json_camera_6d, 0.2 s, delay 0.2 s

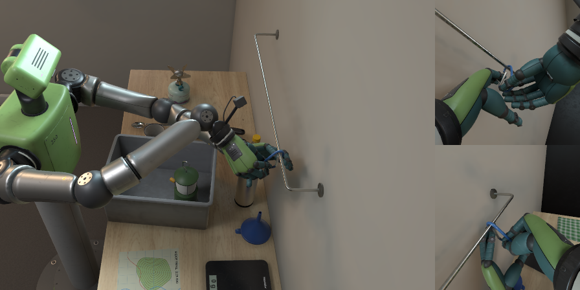R 137 57 1118, 69 30 66, 25 75 -61, 0, tips 13 39 124, 17 48 125, 3 52 126, -12 47 122, -28 49 109. L 135 78 1117, 14 73 -67, -79 49 36, 96, tips 15 12 123, 19 -109 123, 4 -107 125, -13 -107 122, -28 -105 102. Camera 1332, 6 -68 -73
{"right": {"position": [0.137, 0.057, 1.118], "rotation": [0.677, -0.587, -0.444, 0.252, 0.751, -0.610], "gripper": 0.000, "thumb": [0.013, 0.039, 0.124], "index": [0.017, 0.048, 0.125], "middle": [0.003, 0.052, 0.126], "ring": [-0.012, 0.047, 0.122], "little": [-0.028, 0.049, 0.109]}, "left": {"position": [0.135, 0.078, 1.117], "rotation": [-0.590, -0.483, -0.647, -0.794, 0.490, 0.358], "gripper": 0.096, "thumb": [0.015, 0.012, 0.123], "index": [0.019, -0.109, 0.123], "middle": [0.004, -0.107, 0.125], "ring": [-0.013, -0.107, 0.122], "little": [-0.028, -0.105, 0.102]}}

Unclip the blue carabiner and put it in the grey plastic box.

{"right": {"position": [0.138, 0.058, 1.119], "rotation": [0.677, -0.588, -0.443, 0.253, 0.751, -0.609], "gripper": 0.000, "thumb": [0.017, 0.061, 0.115], "index": [0.019, 0.037, 0.120], "middle": [0.004, 0.044, 0.122], "ring": [-0.012, 0.047, 0.122], "little": [-0.027, 0.049, 0.109]}, "left": {"position": [0.120, 0.080, 1.112], "rotation": [-0.598, -0.480, -0.642, -0.789, 0.493, 0.367], "gripper": 0.096, "thumb": [0.015, 0.012, 0.123], "index": [0.023, -0.103, 0.125], "middle": [0.004, -0.107, 0.125], "ring": [-0.013, -0.107, 0.122], "little": [-0.028, -0.105, 0.102]}}
